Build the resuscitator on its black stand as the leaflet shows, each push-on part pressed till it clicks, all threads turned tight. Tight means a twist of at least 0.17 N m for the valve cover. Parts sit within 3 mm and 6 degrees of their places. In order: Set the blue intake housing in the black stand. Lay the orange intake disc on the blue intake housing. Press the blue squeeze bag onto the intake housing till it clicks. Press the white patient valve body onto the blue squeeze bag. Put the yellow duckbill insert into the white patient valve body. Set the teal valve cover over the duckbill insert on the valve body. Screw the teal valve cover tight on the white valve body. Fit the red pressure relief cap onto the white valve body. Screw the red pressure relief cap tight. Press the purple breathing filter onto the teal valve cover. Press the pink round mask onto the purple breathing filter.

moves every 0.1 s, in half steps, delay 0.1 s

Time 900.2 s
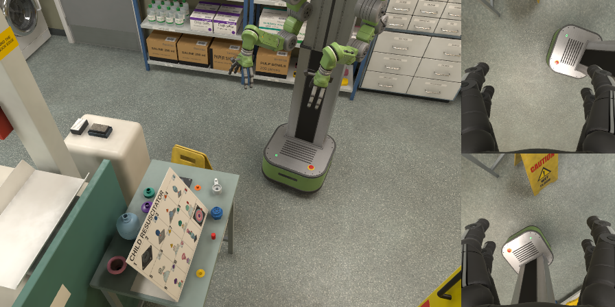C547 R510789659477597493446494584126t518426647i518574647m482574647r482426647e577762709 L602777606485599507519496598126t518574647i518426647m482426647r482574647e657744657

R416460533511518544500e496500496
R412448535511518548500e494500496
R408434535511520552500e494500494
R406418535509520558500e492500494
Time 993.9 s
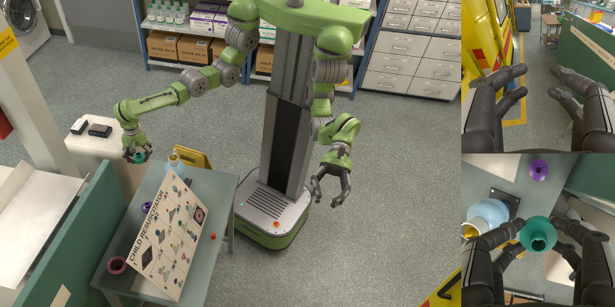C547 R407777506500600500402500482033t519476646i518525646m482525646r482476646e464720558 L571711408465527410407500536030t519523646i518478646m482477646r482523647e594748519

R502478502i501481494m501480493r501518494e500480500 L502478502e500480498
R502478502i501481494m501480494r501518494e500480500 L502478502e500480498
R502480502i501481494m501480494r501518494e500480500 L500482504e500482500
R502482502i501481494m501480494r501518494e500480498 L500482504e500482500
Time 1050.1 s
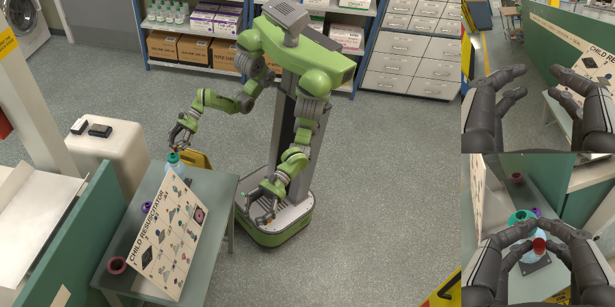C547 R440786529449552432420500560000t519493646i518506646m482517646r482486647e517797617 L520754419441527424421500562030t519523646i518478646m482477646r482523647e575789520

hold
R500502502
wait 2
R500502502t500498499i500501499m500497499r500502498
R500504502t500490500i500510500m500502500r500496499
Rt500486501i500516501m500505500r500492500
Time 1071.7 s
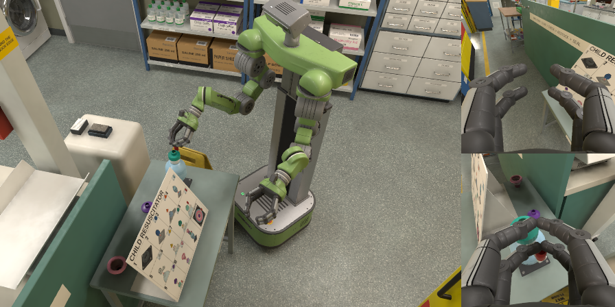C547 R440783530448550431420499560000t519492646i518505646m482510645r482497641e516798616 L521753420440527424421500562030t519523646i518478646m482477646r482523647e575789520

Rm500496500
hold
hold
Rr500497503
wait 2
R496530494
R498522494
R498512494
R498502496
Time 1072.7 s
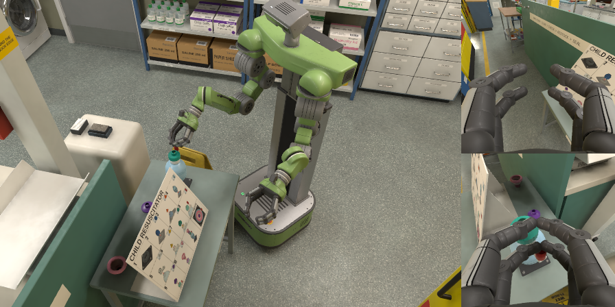C547 R440783530448551432420499560000t519492646i518505646m482510646r482497642e516798616 L521754420440527424421500562030t519523646i518478646m482477646r482523647e575789520

R500492500
R504490504
R506492506
R506494506
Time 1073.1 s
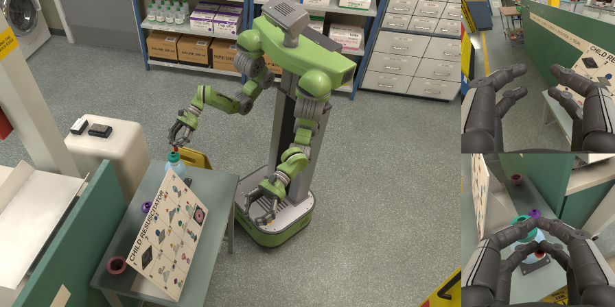C547 R441781530449552432420500560000t519492646i518505646m482508646r482494644e515797616 L520754419441528424421500562030t519523646i518478646m482477646r482523647e575789520

Rr500501499
Rt500497501i500502501m500506502r500492502
Rt500500501m500503502r500495502
Rm500501502
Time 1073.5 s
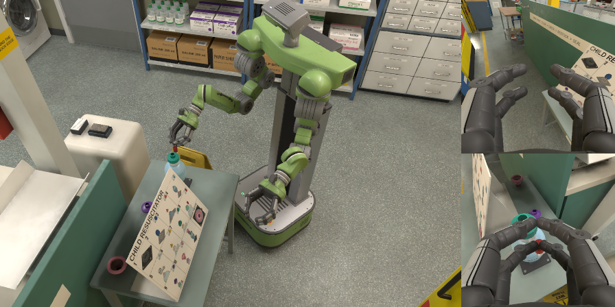C547 R441781530449552432420500560000t519490646i518506647m482511647r482490645e515796616 L520754419441527424421500562030t519523646i518478646m482477646r482523647e575789520

Rt500502500i500501500m500498500
Rt500503500i500499500m500496499r500501500
R502502502t500503500m500496499r500502500
hold
R502498502t500502500i500498499m500497500r500503500
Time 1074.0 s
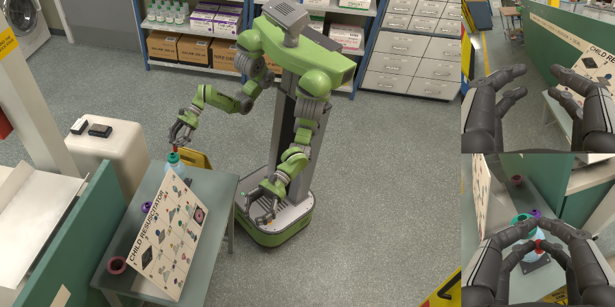C547 R441781530449552432420500560000t519493647i518507647m482507647r482490646e516797616 L520754419441527424421500562030t519523646i518478646m482477646r482523647e575789520

Rr500503500
R500500502i500497499r500503500
R500502502t500502499r500504500
Rt500504498i500495498m500496498r500503499
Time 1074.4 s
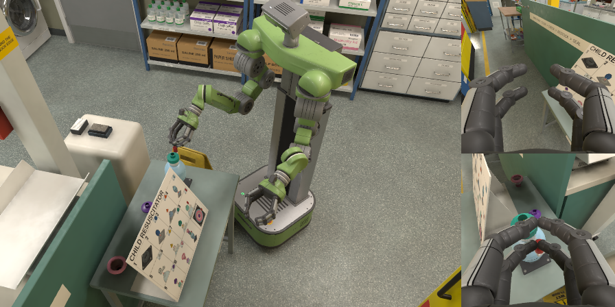C547 R441781530449552432420500560000t519493647i518507647m482506647r482492647e516797616 L520754419441527424421500562030t519523646i518478646m482477646r482523647e575789520

Rt500505498i500493497m500493497r500505498
hold
Rr500504498
hold
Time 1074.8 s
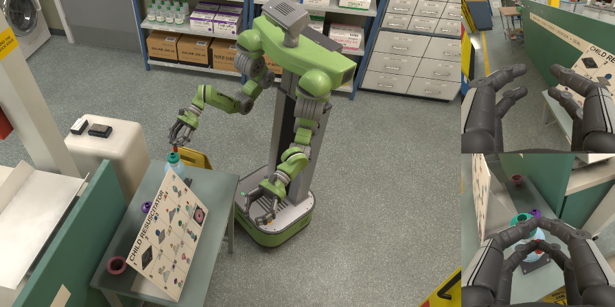C547 R441781530449552432420500560000t519494647i518507647m482505647r482492646e516797616 L520754419441527424421500562030t519523646i518478646m482477646r482523647e575789520

hold
R502502502m500495498r500504498
Ri500494497
Rt500503498
hold
Rr500504498
hold
R500506500i500495498m500496498r500503498
R500510498
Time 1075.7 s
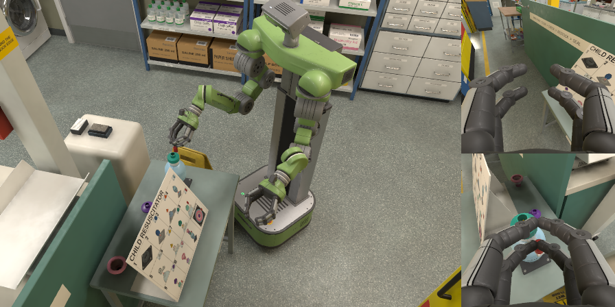C547 R441781530449552432420500560000t519494646i518506647m482505646r482492646e516797616 L520754419441527424421500562030t519523646i518478646m482477646r482523647e575789520

R500518496
R498528494
R496536492t500503499
R496542490
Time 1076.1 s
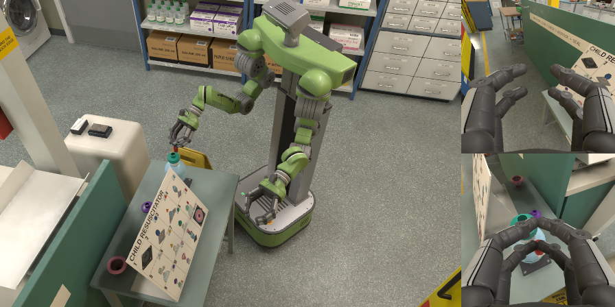C547 R441782530448550431420499560000t519494646i518506647m482505645r482492645e516798616 L521753420440527424421500562030t519523646i518478646m482477646r482523647e575789520

R496544490i500496498
hold
Rt500502498
hold
hold
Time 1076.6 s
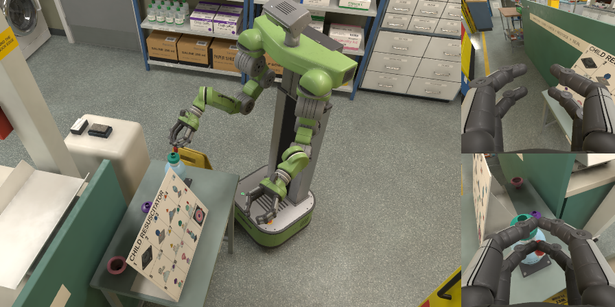C547 R441782530447550431420499560000t519493646i518506646m482505645r482493645e516798616 L521753420440527424421500562030t519523646i518478646m482477646r482523647e575789520

R494546490
R494550490
R494550490
R494548490
R494538492
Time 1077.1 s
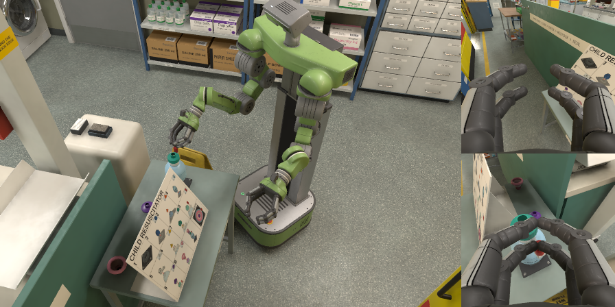C547 R441782530447549431420499560000t519493646i518506646m482506645r482493645e516798616 L521753420440527424421500562030t519523646i518478646m482477646r482523647e575789520

R496526498
R498512500
R500502504
R500498504
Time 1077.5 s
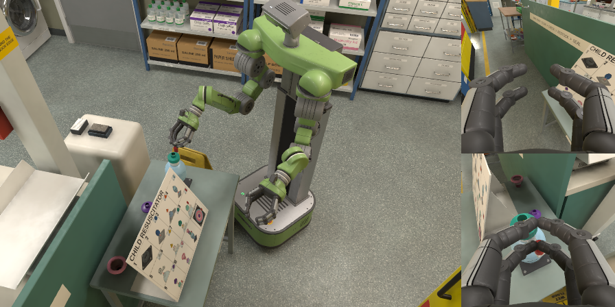C547 R441782530449552432420499560000t519493646i518506646m482505645r482492645e516797616 L521754419441527424421500562030t519523646i518478646m482477646r482523647e575789520

R500496502r500503499
R498494498t500497500i500502499m500502500r500498500
R496494494t500488501i500512501m500512501r500490501
Rt500483501i500518501m500518501r500485501
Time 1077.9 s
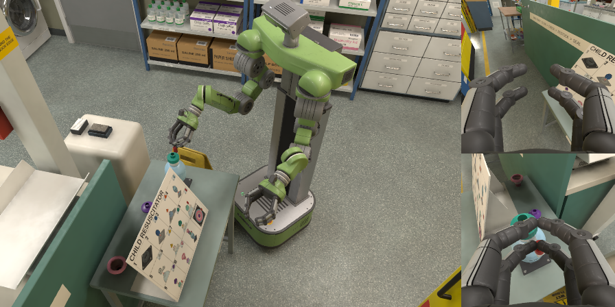C547 R440781529449552432420500560003t519490646i518508646m482507646r482490646e515796615 L520754419441527424421500562030t519523646i518478646m482477646r482523647e575789520

R500500500i500516501
R500500502m500510500
R500498502i500503500r500497500
hold
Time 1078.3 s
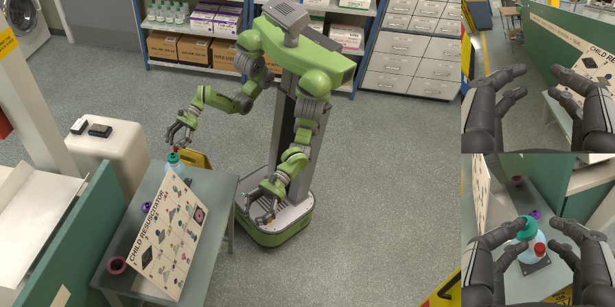C547 R440781529449552432420500560032t519476647i518524647m482522647r482477647e515796615 L520754419441527424421500562030t519523646i518478646m482477646r482523647e575789520

R502500502t500501500
hold
R502498502
Rt500501500i500499500m500499500
hold
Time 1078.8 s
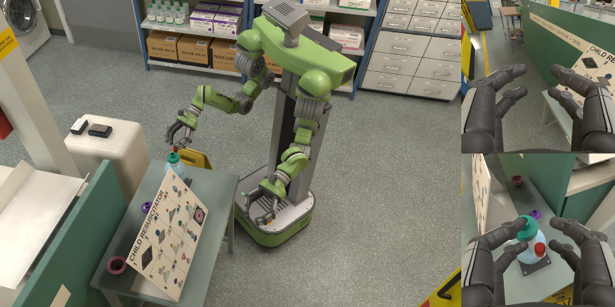C547 R440781529449552432420500560030t519477647i518523647m482523647r482477647e515796615 L520754419441527424421500562030t519523646i518478646m482477646r482523647e575789520

hold
R500512502
R500524502t500503500i500496500m500497500r500503500
R500526502t500505500i500494500m500495500r500505500
R500520502t500505500
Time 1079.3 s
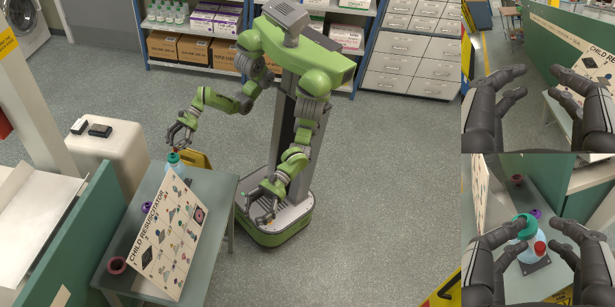C547 R440784529449552432420500560027t519479647i518521647m482521647r482478647e516798616 L520754419441527424421500562030t519523646i518478646m482477646r482523647e575789520

R502512502t500505500i500494500m500495500r500505500
R502506500t500505500i500494500m500495500r500505500
Rt500505500i500494500m500495500r500505500
Rt500505500i500494500m500499500r500505500
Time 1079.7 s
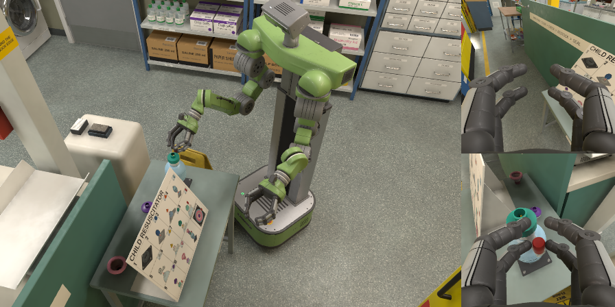C547 R440787529449552432420500560013t519485647i518514647m482516647r482484647e516798617 L520754419441527424421500562030t519523646i518478646m482477646r482523647e575789520

Rt500505500i500494500r500500499
Rt500505500i500494500r500499500
Rt500505500i500494500
Rt500505500
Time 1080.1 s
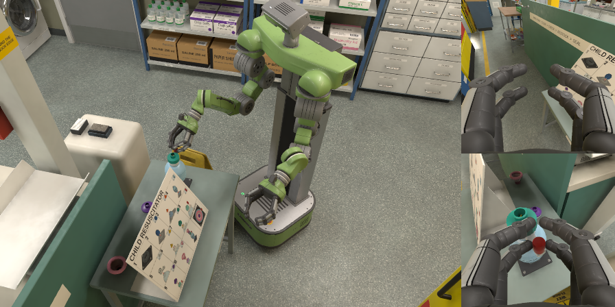C547 R440787529449552432420500560000t519491647i518508647m482517647r482484647e516798617 L520754419441527424421500562030t519523646i518478646m482477646r482523647e575789520

Rt500503498i500494497m500493498r500506498
Rt500508495i500487492m500485494r500514494
Rt500501498i500495497m500494498r500506498
R500498502
R500490504
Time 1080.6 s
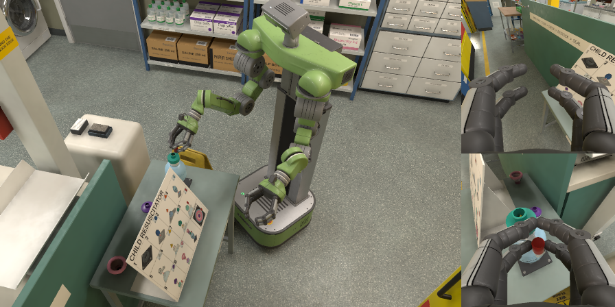C547 R440787529449552432420500560000t519493646i518505646m482515646r482485646e516798617 L520754419441527424421500562030t519523646i518478646m482477646r482523647e575789520

R502482504
R502482502
hold
hold
